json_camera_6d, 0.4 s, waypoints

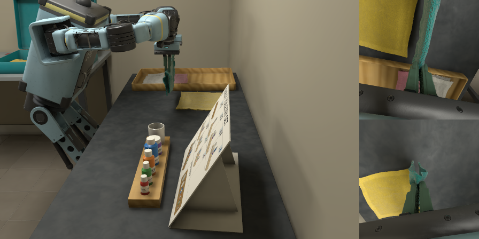R -55 -230 1579, 1 92 40, -100 -2 8, 4. L -41 -308 1754, 3 92 39, -100 -1 9, 4. Base. Camera 624, -2 -92 -40
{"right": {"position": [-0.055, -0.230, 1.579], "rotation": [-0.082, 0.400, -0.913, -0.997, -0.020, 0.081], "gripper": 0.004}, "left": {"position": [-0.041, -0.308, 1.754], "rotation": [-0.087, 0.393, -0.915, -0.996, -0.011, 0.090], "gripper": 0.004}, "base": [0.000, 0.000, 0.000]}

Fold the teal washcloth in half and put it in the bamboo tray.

{"right": {"position": [-0.055, -0.230, 1.579], "rotation": [-0.081, 0.399, -0.913, -0.997, -0.020, 0.080], "gripper": 0.001}, "left": {"position": [-0.041, -0.308, 1.754], "rotation": [-0.086, 0.394, -0.915, -0.996, -0.011, 0.089], "gripper": 0.003}, "base": [0.022, 0.068, 0.026]}
